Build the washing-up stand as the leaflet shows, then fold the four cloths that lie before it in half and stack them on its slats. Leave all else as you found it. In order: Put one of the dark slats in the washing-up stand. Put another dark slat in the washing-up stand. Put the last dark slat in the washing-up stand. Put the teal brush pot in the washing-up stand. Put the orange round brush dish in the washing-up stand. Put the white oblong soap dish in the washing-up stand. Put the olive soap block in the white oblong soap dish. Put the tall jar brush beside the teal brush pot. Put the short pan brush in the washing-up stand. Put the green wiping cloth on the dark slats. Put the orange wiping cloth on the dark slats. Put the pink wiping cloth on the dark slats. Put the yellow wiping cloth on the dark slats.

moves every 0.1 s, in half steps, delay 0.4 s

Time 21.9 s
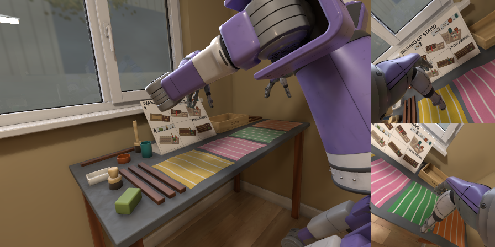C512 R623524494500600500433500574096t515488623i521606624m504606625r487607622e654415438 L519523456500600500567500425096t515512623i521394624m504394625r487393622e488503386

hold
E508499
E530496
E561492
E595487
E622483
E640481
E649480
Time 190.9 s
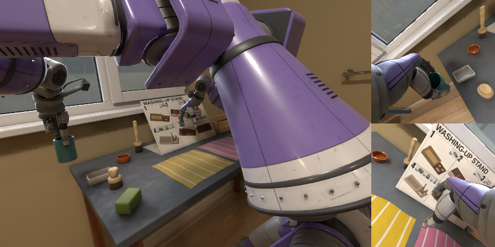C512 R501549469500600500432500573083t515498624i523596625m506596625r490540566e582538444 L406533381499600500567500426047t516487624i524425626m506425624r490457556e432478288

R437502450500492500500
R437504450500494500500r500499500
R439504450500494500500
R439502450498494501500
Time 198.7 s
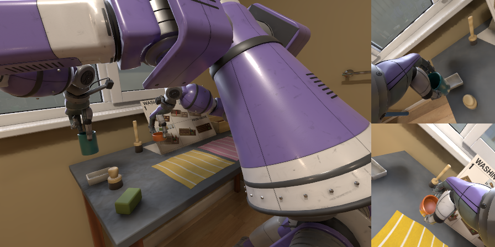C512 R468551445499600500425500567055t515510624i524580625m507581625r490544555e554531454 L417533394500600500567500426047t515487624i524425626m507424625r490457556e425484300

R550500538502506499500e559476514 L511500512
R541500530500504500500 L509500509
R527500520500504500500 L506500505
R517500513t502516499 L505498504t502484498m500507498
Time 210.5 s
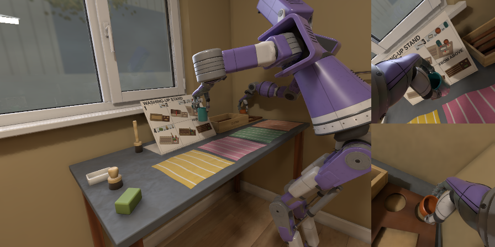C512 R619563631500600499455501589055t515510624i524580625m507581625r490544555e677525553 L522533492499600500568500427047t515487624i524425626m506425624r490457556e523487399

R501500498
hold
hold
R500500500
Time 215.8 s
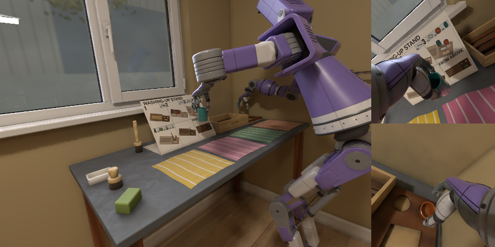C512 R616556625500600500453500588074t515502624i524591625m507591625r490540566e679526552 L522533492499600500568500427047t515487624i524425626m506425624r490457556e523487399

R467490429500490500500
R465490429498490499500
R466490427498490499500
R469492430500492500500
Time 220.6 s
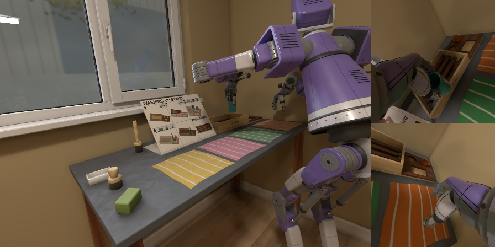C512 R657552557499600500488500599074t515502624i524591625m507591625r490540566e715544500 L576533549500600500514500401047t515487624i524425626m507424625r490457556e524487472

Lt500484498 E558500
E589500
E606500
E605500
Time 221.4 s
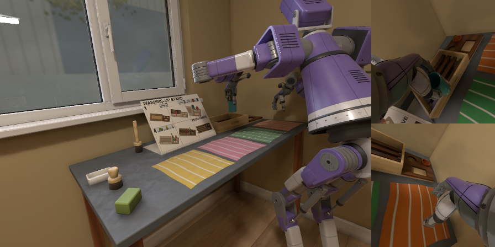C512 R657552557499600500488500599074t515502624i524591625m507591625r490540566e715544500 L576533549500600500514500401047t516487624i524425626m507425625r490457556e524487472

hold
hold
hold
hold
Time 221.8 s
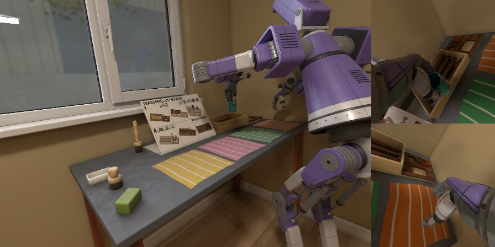C512 R657552557499600500488500599074t515502624i524591625m507591625r490540566e715544500 L576533549500600500514500401047t516487624i524425626m507425625r490457556e524487472

L503500505
L505500512
L507502522
L510502534
L517504548
L520504557t499484498m499507498
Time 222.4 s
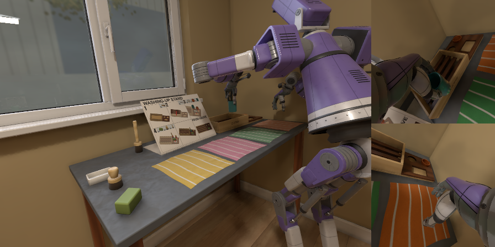C512 R657552557499600500488500599074t515502624i524591625m507591625r490540566e715544500 L576533549500600500514500401047t516487624i524425626m507425625r490457556e524487472

L522504559
L521504561
L522506559
L522506559
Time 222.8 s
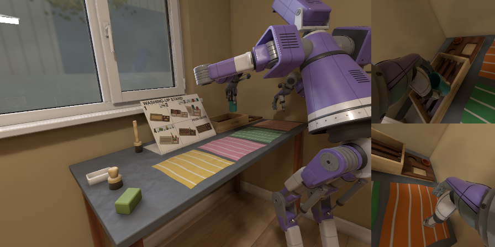C512 R657552557500600500488500599074t515502624i524591625m507591625r490540566e715544500 L579534558500600500514500401047t516487624i524425626m507425625r490457556e526489480

L521506561e533504550
L519504561e533500548
L521504561e536502546
L522506559
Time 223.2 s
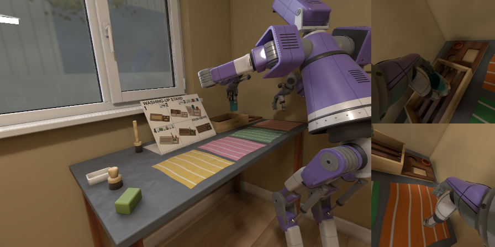C512 R657552557500600500488500599074t515502624i524591625m507591625r490540566e715544500 L584536571500600500514500401047t515487624i524425626m506425625r490457556e533493491

L522504559
L522506557
L524506560500502500500
L523506562
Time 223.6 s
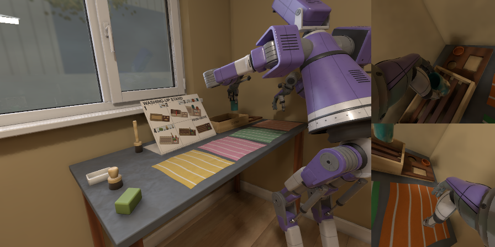C512 R657552557500600500488500599074t515502624i524591625m507591625r490540566e715544500 L588537584500600500514500401047t515487624i524425626m506425625r490457556e540494502

L522506559502502499500
L524506560502502499500
L524506560502502501500t502484498m500508497
L522508557502502501500
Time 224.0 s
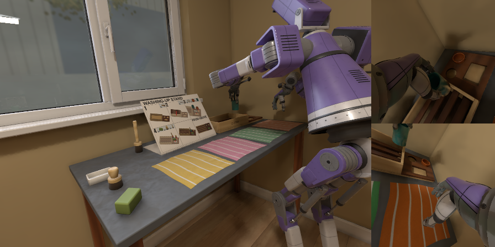C512 R657552557500600500488500599074t515502624i524591625m507591625r490540566e715544500 L593538597500600499513499401047t515487624i524425626m506425625r490457556e550495511

L519516548
L513526538
L509542523e530508512
L504552509
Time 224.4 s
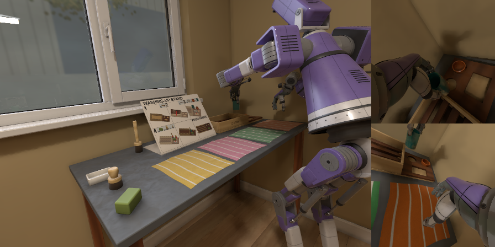C512 R657552557500600500488500599074t515502624i524591625m507591625r490540566e715544500 L598540610500600499512499401047t515487624i524425626m506425625r490457556e561495519

L501550502
L498540501
L498528499
L500516500500502500500
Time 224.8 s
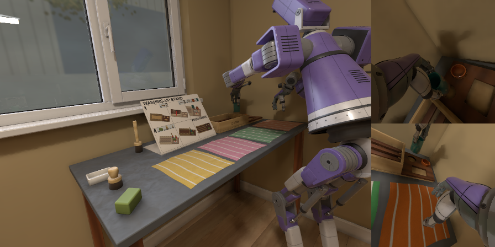C512 R657552557499600500488500599074t515502624i524591625m507591625r490540566e715544500 L601547617500600500511500401047t516487624i524425626m506425624r490457556e571495524

hold
L500502500
hold
hold
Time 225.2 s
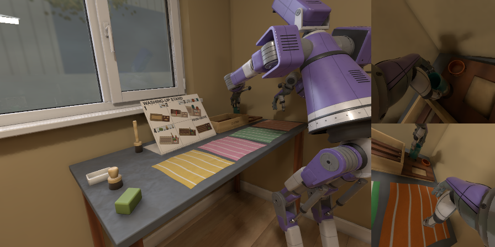C512 R657552557499600500488500599074t515502624i524591625m507591625r490540566e715544500 L601555617500600500511500401047t516487624i524425626m506425624r490457556e573499524

L501500498
hold
L500504500
L500506500
L502506501t500484498
L500506500
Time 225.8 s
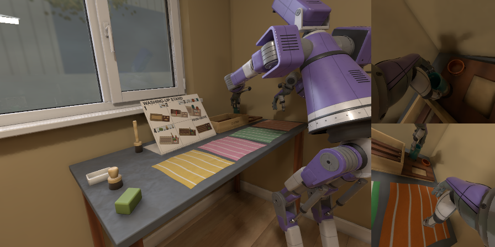C512 R657552557499600500488500599074t515502624i524591625m507591625r490540566e715544500 L601556617500600500511500401047t516487624i524425626m506425624r490457556e573500524

L501508498
L501510498
L500510500
L500510500
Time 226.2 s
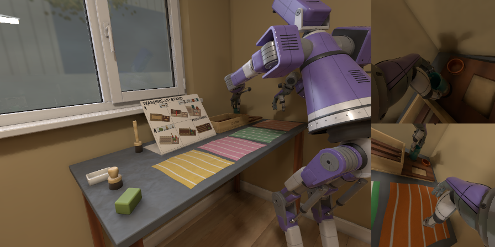C512 R657552557499600500488500599074t515502624i524591625m507591625r490540566e715544500 L601557617500600500511500401047t516487624i524425626m506425624r490457556e574500524

L500510500
L500508500
L500508500
L500510500
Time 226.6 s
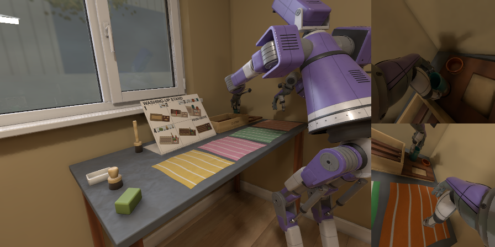C512 R657552557499600500488500599074t515502624i524591625m507591625r490540566e715544500 L601559617500600500511500401047t515487624i524425626m506425624r490457556e574501523

L500510500
L500506500
L501504498
hold
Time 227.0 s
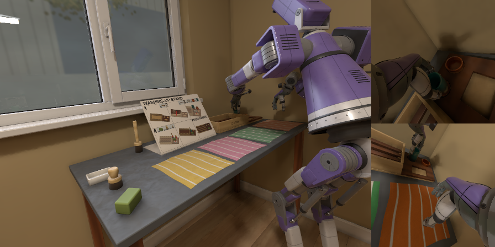C512 R657552557499600500488500599074t515502624i524591625m507591625r490540566e715544500 L601561617500600500511500401047t515487624i524425626m506425624r490457556e575502523

L500504500
hold
hold
L500506500
hold
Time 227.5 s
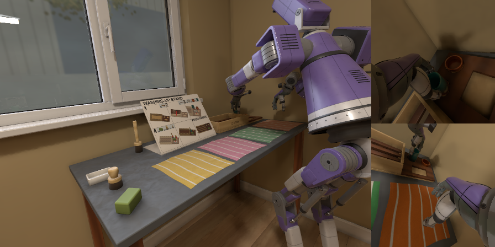C512 R657552557499600500488500599074t515502624i524591625m507591625r490540566e715544500 L601562617500600500511500401047t515487624i524425626m506425624r490457556e575503523

L500508500
hold
L501510498
hold
hold
L500506500
L500500500
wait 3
Lt501492499i499504499m500504499
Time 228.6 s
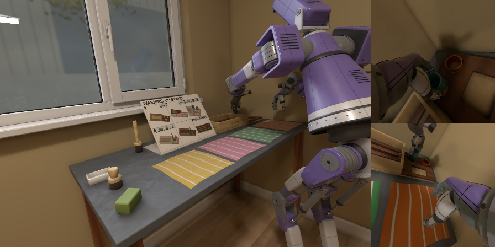C512 R657552556499600500488500599074t515502624i524591625m507591625r490540566e715544500 L601563617500600500511500401047t515487624i524425625m506425624r490457556e576503523

Lt500501500i500501500m500501500
Li500499500m500499500
Lt500501500i500498500m500498500
Lt500501500i500497500m500498500
Lt500502500i500497500m500497500
L500500500t500507500i500490500m500491500r500502504
Lt500505500m500491501r500501505
Lt500503500r500501505
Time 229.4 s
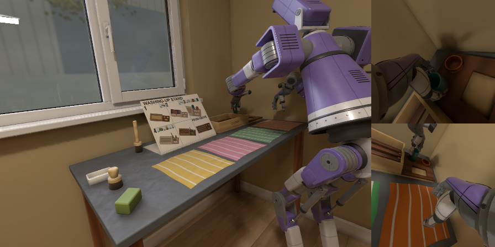C512 R657552557499600500488500599074t515502624i524591625m507591625r490540566e715544500 L601563617500600500511500401052t514489624i524423625m506423624r490457556e575503523

Lt501500500r500501505
Lr500501505
hold
hold
hold
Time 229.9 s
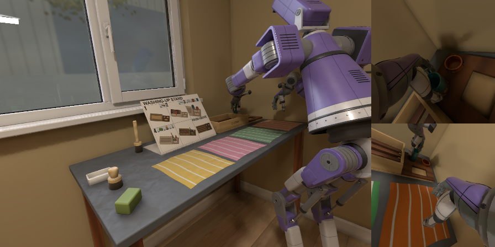C512 R657552557499600500488500599074t515502624i524591625m507591625r490540566e715544500 L601563617500600500511500401066t514495624i524413625m506413625r490458561e575503523

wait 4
L500494500
L500486500
L501472498
L499460496500498500500
